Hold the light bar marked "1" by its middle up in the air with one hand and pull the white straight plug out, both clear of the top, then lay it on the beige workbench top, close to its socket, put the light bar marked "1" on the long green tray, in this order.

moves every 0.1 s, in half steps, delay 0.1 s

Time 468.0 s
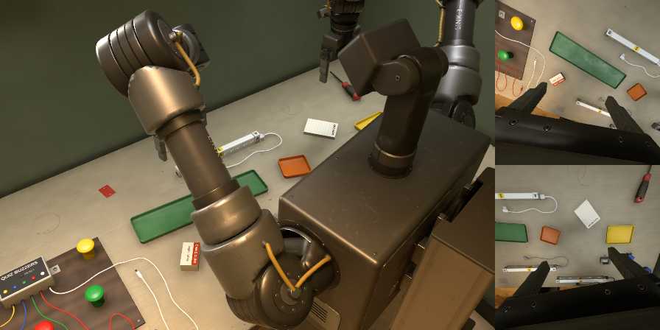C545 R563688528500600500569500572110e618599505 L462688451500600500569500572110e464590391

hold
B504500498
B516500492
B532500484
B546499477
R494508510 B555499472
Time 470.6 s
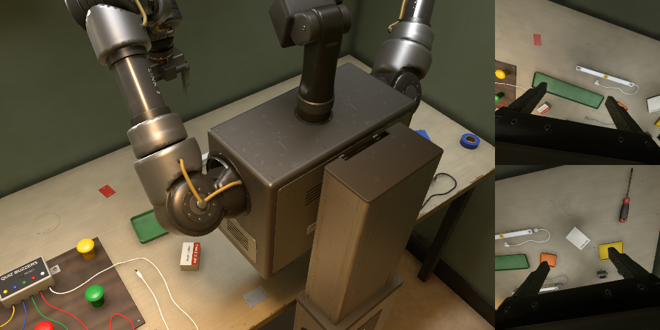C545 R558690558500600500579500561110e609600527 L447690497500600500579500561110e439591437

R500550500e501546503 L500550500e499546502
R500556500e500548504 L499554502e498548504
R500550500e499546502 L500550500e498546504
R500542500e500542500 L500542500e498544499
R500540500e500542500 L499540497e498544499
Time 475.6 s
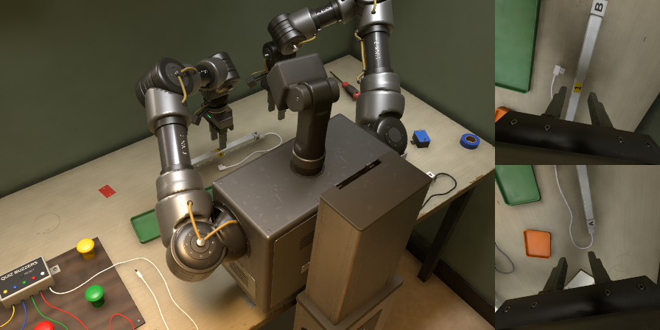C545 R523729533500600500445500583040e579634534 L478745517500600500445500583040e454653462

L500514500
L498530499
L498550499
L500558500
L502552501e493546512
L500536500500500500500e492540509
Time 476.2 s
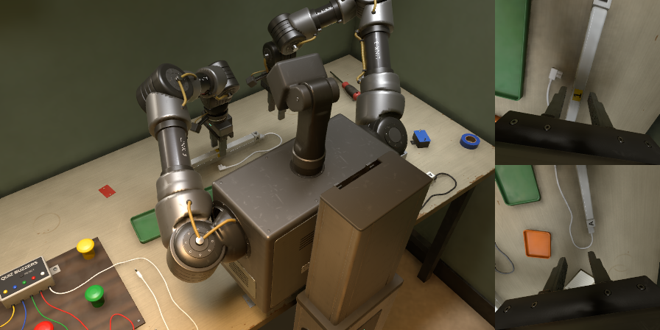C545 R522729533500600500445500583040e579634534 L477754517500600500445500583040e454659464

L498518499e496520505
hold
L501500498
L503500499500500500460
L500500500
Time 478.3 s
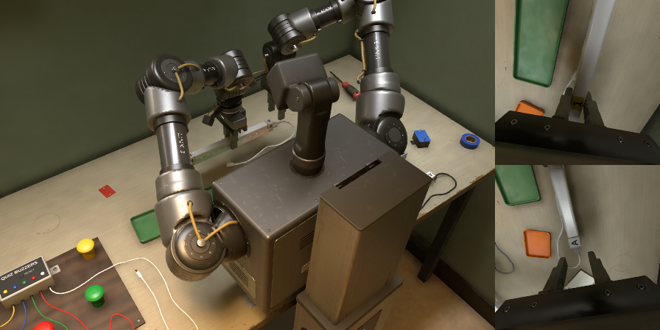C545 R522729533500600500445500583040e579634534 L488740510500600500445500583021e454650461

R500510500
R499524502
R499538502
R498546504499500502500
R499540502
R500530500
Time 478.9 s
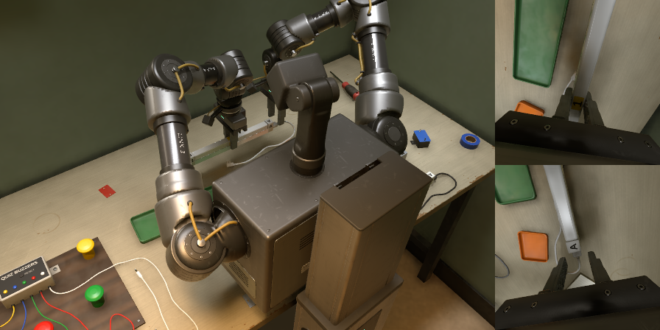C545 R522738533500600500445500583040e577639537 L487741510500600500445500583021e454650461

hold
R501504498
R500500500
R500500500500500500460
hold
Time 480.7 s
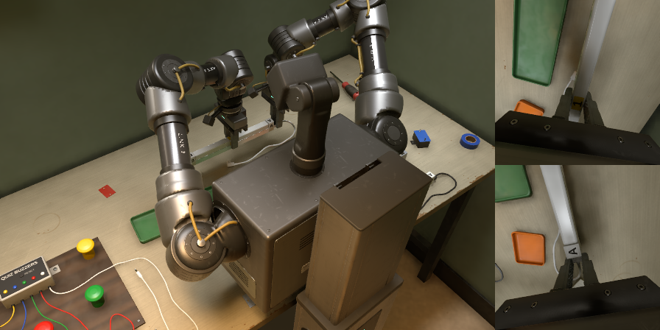C545 R523740534498600499444500583017e579641538 L488741511500600500445500583021e455650461

R522500516
R510500507
R504500502
hold
hold
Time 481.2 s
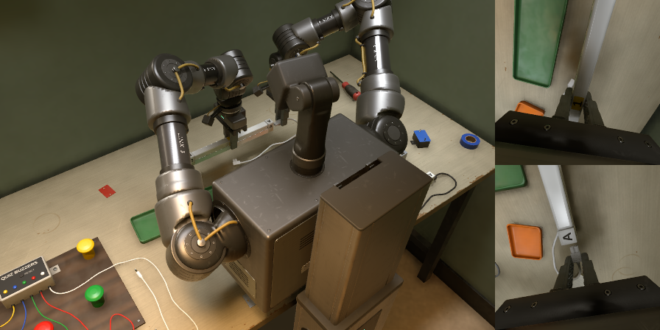C545 R527740536500600500445500583017e582642539 L487740510500600500445500584021e454650461

R492506499499500502500 L491500490
R480514496497500503500 L482500477
R462528492494500508500 L464498456
R446540488493500512500 L455498443
R435550485491500516500 L459498448
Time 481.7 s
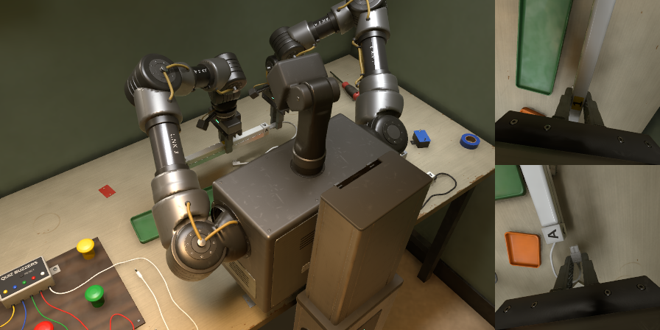C545 R522744536496600497445500583017e579644540 L482740504500600500445500584021e449649459

R429552487491500516500 L474500465
R446548490492502514500 L487500484
R464542493493502510500
R482532497
R492524499
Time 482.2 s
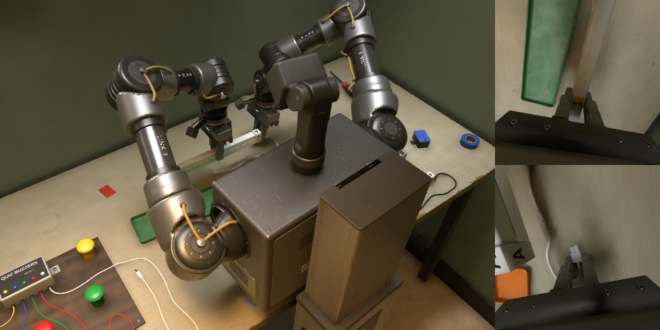C545 R508757533486598490445501584017e571655544 L478741498500600500445500584021e439647454

R498514499
R500508500500500500519
hold
hold
hold
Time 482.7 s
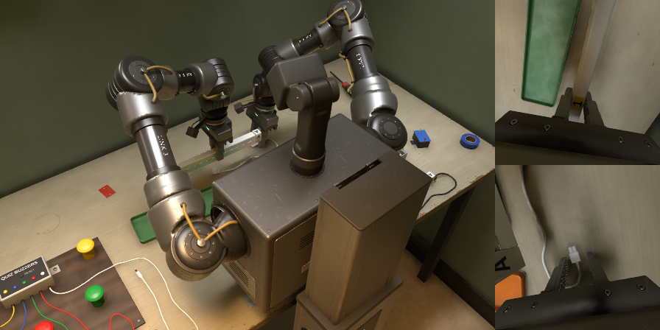C545 R508759533485598490445500584036e570657545 L478740498500600500445500584021e440647454

hold
hold
R501488498 L498500488
R501472498500500500503 L493502475500502500500
R502444501e519470491 L487504453500504500500
R504422502500500500508e528458486 L484508432500506500500
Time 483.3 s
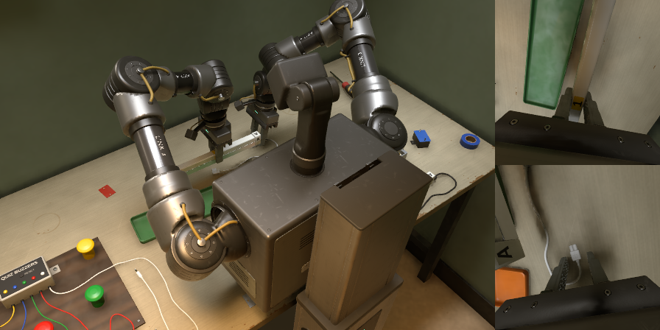C545 R508756533485598490445500584039e571655544 L477741494500600500446500584021e438647453

R507410505e530450480 L480510415500506500500
R508412506 L479514406500508500500
R507432503 L479530413498508499500
R506458502 L483548429498506499500
R501482503 L491558459
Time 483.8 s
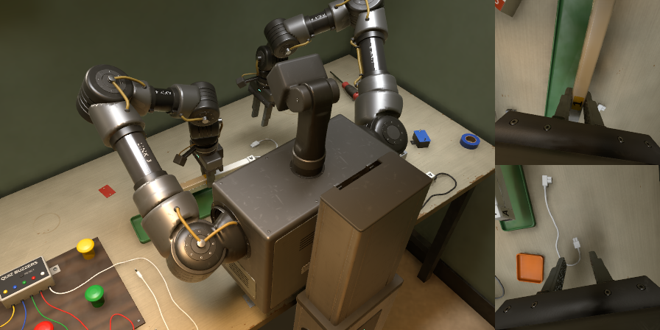C545 R510736534485598490445500584044e578644540 L472746473500600500451500587021e425647446

R501496503 L497556486
L501544498
L500530500
L500516500
L500508500500500500520
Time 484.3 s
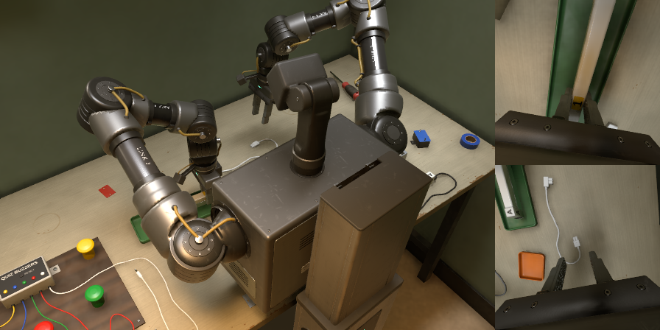C545 R510734534485598490445500584044e579643539 L471758470500600500452500588021e423657449

L500502500
hold
hold
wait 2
L500486500
L500470500
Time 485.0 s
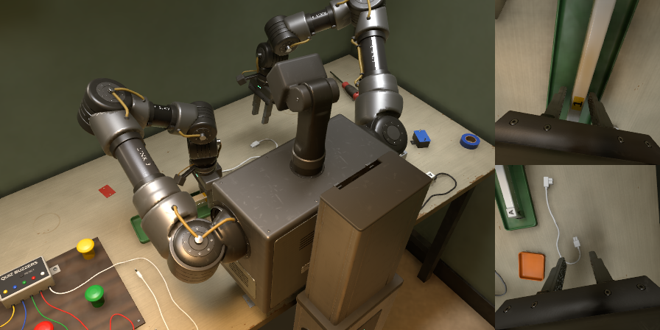C545 R510734534485598490445500584044e578643539 L471758470500600500452500588041e423658449

L501444498500500500503e502450479
L505422493500500500511e504434471
L511410485e506426466
L515414480e507432464
L514434482e506450472
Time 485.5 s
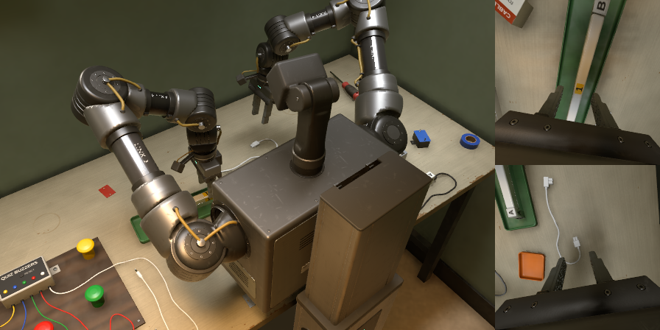C545 R510734534485598490445500584044e578643539 L472743469500600500452500588052e423645443

L509458489e504468480
L504482495
L503496499500500500503
hold
hold
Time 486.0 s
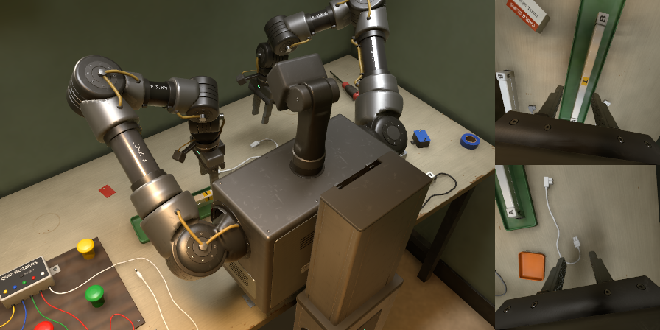C545 R510735534485598490445500584044e578643539 L474733466500600500452500588052e425637439

hold
hold
hold
hold
hold
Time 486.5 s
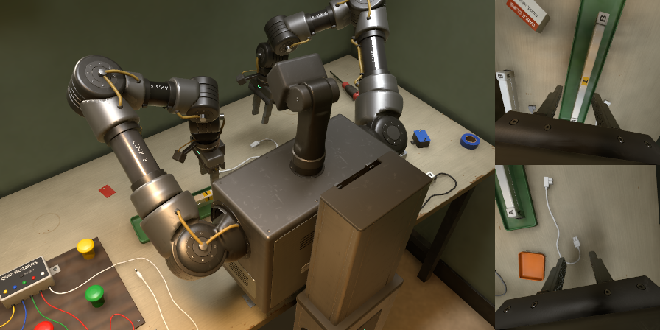C545 R510734534485598490445500584044e578643539 L474733466500600500452500588055e425637439

hold
hold
hold
hold
hold
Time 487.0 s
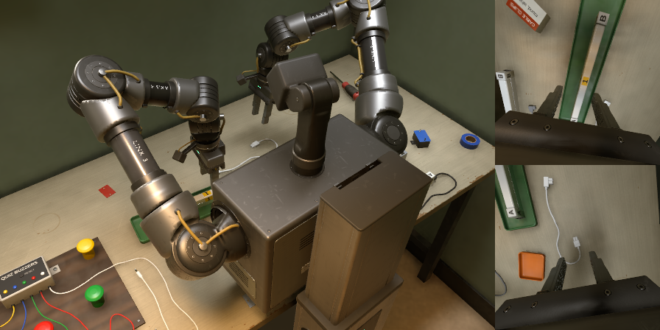C545 R510734534485598490445500584044e578643539 L474733466500600500452500588055e425637439

done
